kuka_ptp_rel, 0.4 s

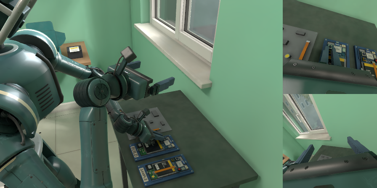R joints 41 35 -13 143 -131 74 32, 436 -111 470, 78 60 -16, 59 -80 -12, 110. L joints 47 27 -90 94 -7 -73 -83, 523 101 30, 80 9 -59, 12 -99 0, 10. Torso joints 449. Base. Camera 299 -669 757, 15 84 -53, 98 -20 -3

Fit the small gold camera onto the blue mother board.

R: PTP_REL {A1 0.05, A2 -0.05, A3 -0.10, A4 -0.14, A5 -0.04, A6 -0.03, A7 -0.05}
L: PTP_REL {A1 -0.43, A2 -0.38, A3 -0.31, A4 -1.28, A5 -0.09, A6 0.55, A7 0.03}
L: GRIP(0.0)
